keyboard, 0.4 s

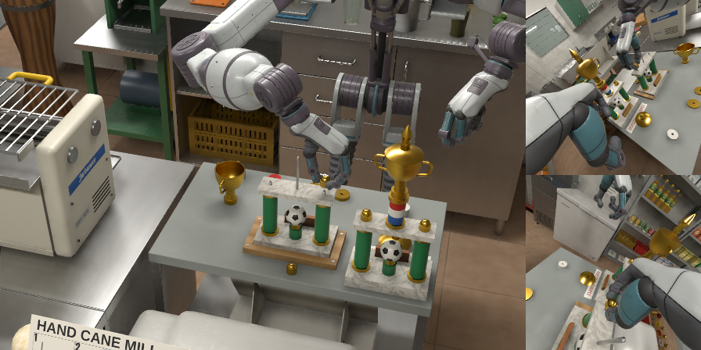R 149 1054 1454, -1 100 0, 93 1 -37, 15, tips 21 38 153, 34 75 155, 9 73 154. L 461 989 1510, 1 100 0, 72 -1 69, 29, tips 24 -24 133, 24 -92 135, 9 -54 93. Base. Camera 1273, 0 58 81, 100 0 0

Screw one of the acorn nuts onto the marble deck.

R> x15 middle 0 1 0
